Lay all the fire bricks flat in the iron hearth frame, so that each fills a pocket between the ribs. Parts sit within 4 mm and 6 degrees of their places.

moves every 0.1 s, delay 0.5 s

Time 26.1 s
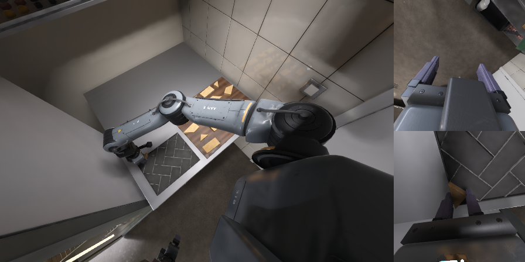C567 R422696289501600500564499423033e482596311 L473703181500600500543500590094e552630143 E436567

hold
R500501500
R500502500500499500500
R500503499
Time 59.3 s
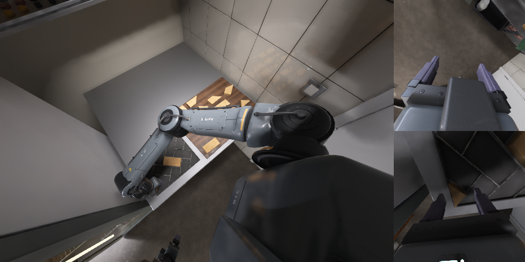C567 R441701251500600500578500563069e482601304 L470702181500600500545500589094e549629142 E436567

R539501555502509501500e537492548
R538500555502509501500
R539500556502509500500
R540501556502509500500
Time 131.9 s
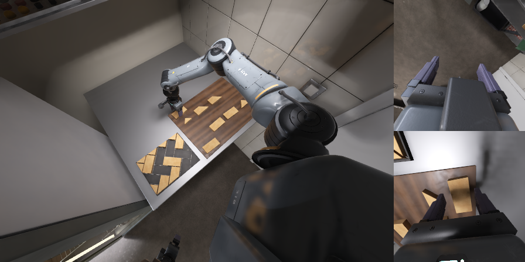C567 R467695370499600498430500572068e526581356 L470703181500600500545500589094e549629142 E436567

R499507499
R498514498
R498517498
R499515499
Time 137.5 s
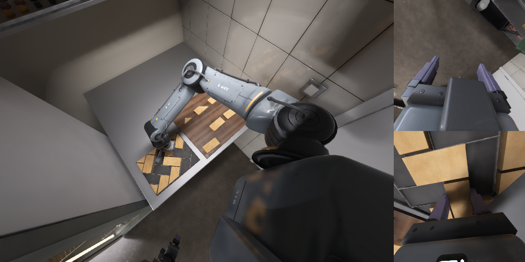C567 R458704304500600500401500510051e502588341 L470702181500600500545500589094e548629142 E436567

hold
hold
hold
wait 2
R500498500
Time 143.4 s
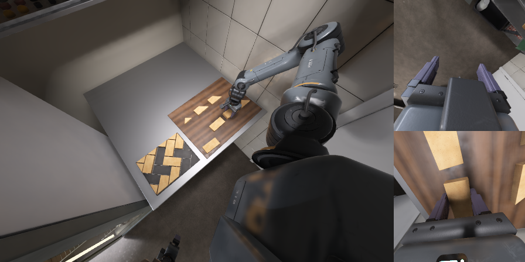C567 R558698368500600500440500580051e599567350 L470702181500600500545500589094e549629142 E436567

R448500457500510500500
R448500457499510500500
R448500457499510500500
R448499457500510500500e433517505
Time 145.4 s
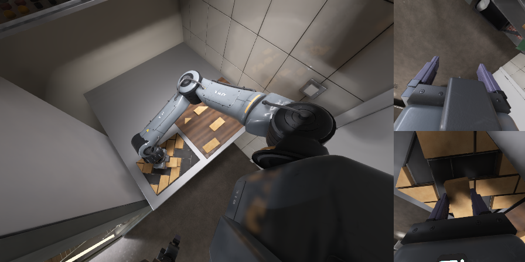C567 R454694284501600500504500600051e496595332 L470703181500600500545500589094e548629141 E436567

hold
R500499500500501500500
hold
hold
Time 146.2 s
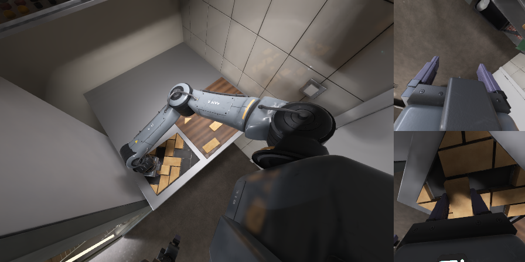C567 R443696275500600500511500599051e490597323 L470703181500600500545500589094e548629142 E436567

R500511500
R500509500
R500506500
R500504500
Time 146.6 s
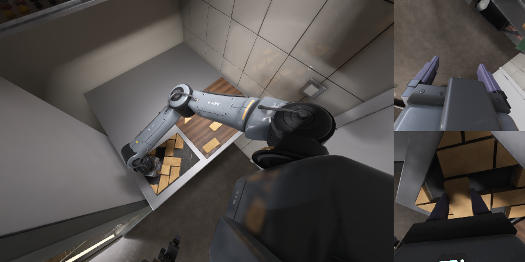C567 R443698275500600500511500599051e490598322 L470703181500600500545500589094e549629142 E436567

hold
R500501500
hold
hold
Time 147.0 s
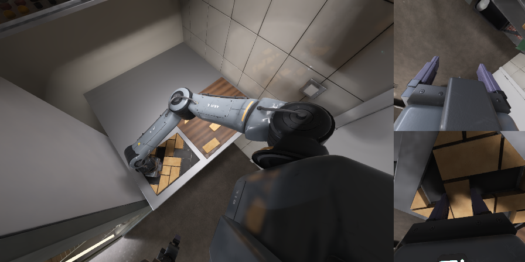C567 R443704275500600500511500599051e490600321 L470703181500600500545500589094e548629142 E436567

R500499500
hold
hold
hold
R500500500500500500518
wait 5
R500499500
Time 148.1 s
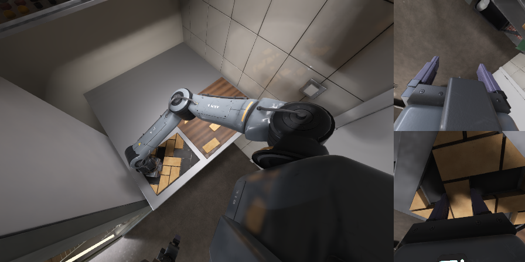C567 R443704275500600500511500599051e490601320 L470703181500600500545500589094e549629142 E436567

R500498500
R500493501
R502486502500499500500
R508481504500498500500
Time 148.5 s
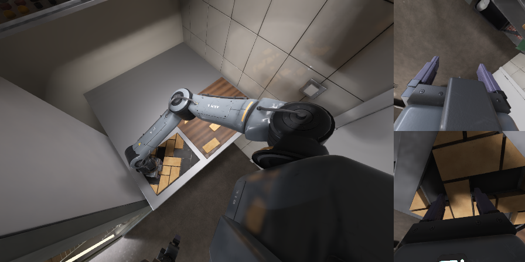C567 R443704275500600500511500599069e490601320 L470703181500600500545500589094e549629142 E436567

R520482509500495500500
R532486515500491500500
R544494522500488500500
R553499525500486499500
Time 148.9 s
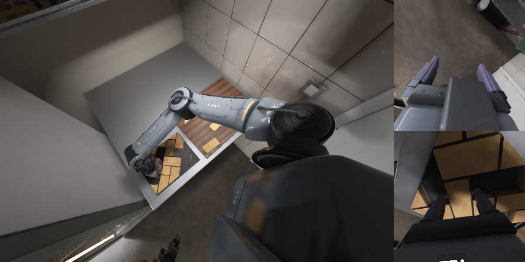C567 R443702275500600500511500599069e490600321 L470703181500600500545500589094e549629142 E436567

R559500527500484499500
R560500528500484500500
R560500529500484500500
R560500529500484500500
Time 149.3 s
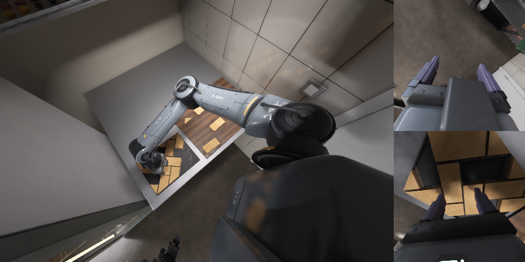C567 R454695280499600500501500600069e495596330 L470703181500600500545500589094e549629142 E436567

R560501528500484499500e554487527
R560501528500484499500e558486522
R557501527500484500500e563485518
R552501524500486500500e561485512
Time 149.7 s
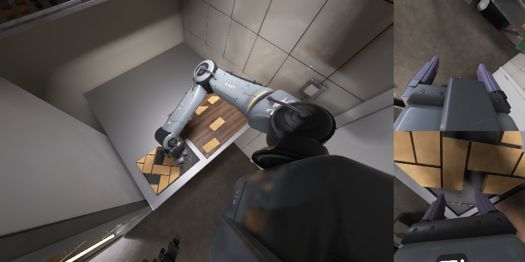C567 R480695292500600500477500597069e513594346 L470703181500600500545500589094e549629142 E436567

R542501519500489500500
R528501514500492500500
R515501508500495500500
R507500503
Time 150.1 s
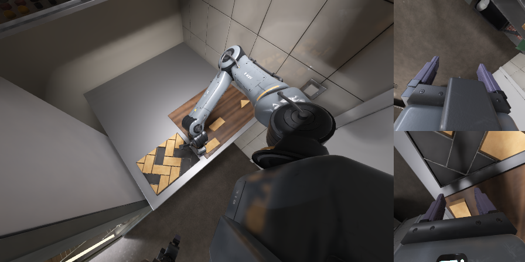C567 R506695304500600500454500589069e537588358 L470703181500600500545500589094e549629142 E436567

R502500501
hold
hold
hold
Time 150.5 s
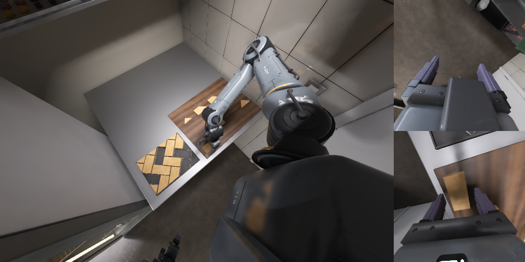C567 R522695311500600500441500581069e560583361 L470703181500600500545500589094e549629142 E436567

hold
R501506500
R502512499500499500500
R502514499
R500512500
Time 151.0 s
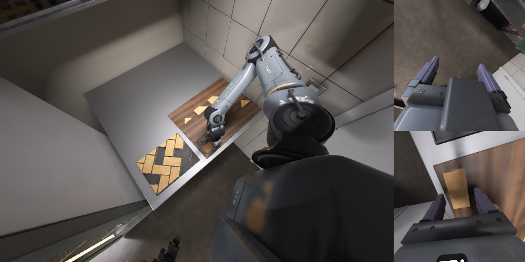C567 R523695312500600500441500580069e562582361 L470703181500600500545500589094e549629142 E436567

R499507500
hold
hold
hold
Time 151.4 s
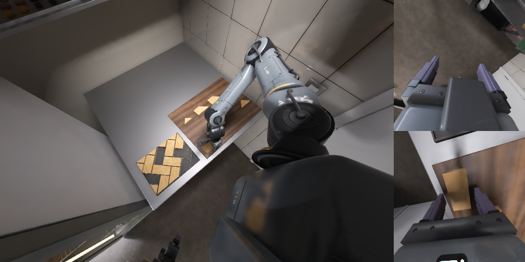C567 R524699311500600500440500580069e562583360 L470703181500600500545500589094e549629142 E436567

R500500500500500500474
hold
hold
hold
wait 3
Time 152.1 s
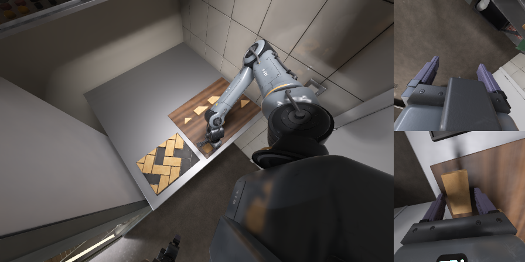C567 R524701311500600500440500580069e560585360 L470703181500600500545500589094e549629142 E436567

hold
R500498500
R500496500
R498490500
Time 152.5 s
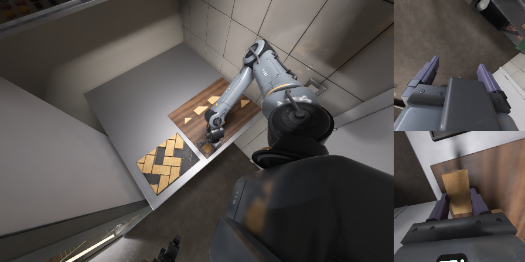C567 R524701311500600500440500580051e560585360 L470703181500600500545500589094e549629142 E436567

R496482500
R490478498500497500500
R479481496500493499500
R465487493500490499500e459500500
R452494490500487500500
R444498489500484500500
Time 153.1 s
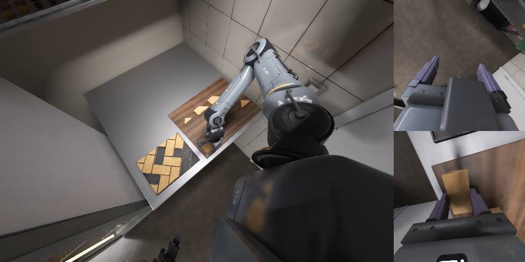C567 R523698311500600500440500580051e561584360 L470703181500600500545500589094e549629142 E436567

R440499488500482500500
R438499487500482500500
R438499487500482500500
R439500487500482501500
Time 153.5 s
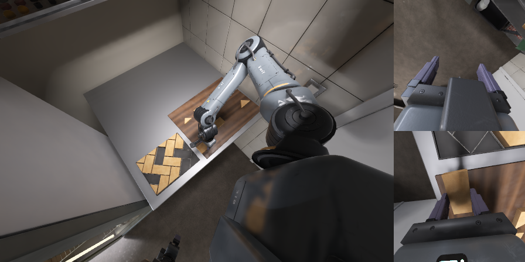C567 R515692310500600500433500574051e553582361 L470703181500600500545500589094e548629142 E436567

R439500488500482501500e453497475
R440502488500483500500
R442504489500484500500
R450506490500485501500
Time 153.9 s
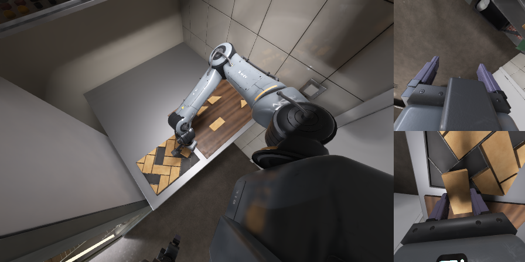C567 R489691305501600500416500554051e527585356 L470703181500600500545500589094e548629142 E436567

R460507492500488501500
R474506495500492501500
R486503498
R495501500500499500500
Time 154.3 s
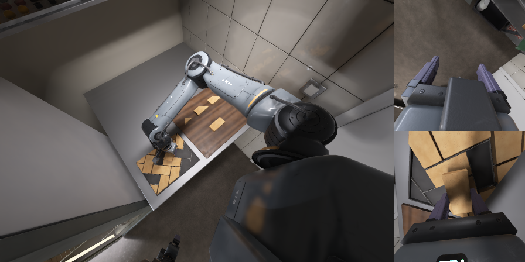C567 R459692299501600500404501527051e506585345 L470703181500600500545500589094e548629141 E436567

hold
hold
hold
hold
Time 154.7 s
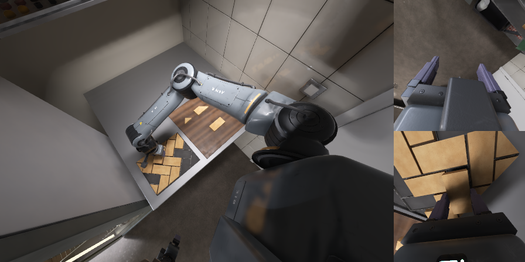C567 R444696295500600500400500509051e493587334 L473703181500600500543500590094e552630143 E436567

hold
R500502500
R500506500
R500509499
R500510500
R500509501
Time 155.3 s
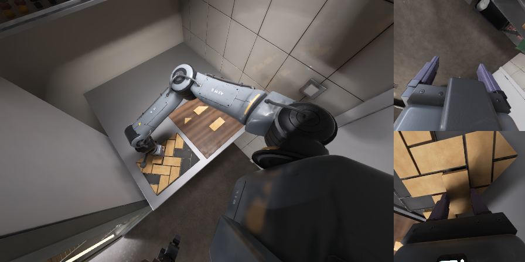C567 R443695296500600500401500511051e493586333 L470703181500600500545500589094e549629142 E436567

R500508501
R500506500
R500504500
hold
